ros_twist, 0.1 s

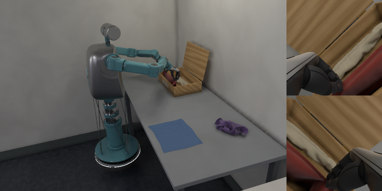R 612 -111 128, 3 0 -100, 100 0 3, 0, tips 14 38 125, 20 51 126, 5 52 126. L 611 115 127, 3 0 -100, -100 0 -3, 0, tips 15 -39 125, 20 -46 124, 7 -50 126. Base. Camera -144 -1952 963, 21 87 -44, 96 -27 -8

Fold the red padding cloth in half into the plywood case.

right_twist: {linear: {x: 0.081, y: -0.001, z: -0.080}, angular: {x: 0.01, y: -0.03, z: 0.00}}
right_gripper: {position: 0.000}
right_thumb: {thumb_x: 0.000, thumb_y: 0.000, thumb_z: 0.000}
right_index: {index_x: 0.000, index_y: 0.000, index_z: 0.000}
right_middle: {middle_x: 0.000, middle_y: 0.000, middle_z: 0.000}
left_twist: {linear: {x: 0.084, y: 0.001, z: -0.077}, angular: {x: -0.03, y: -0.03, z: 0.00}}
left_gripper: {position: 0.000}
left_thumb: {thumb_x: 0.000, thumb_y: 0.000, thumb_z: 0.000}
left_index: {index_x: 0.000, index_y: 0.000, index_z: 0.000}
left_middle: {middle_x: 0.000, middle_y: 0.000, middle_z: 0.000}
cmd_vel: {linear: {x: 0.000, y: 0.000}, angular: {z: 0.00}}
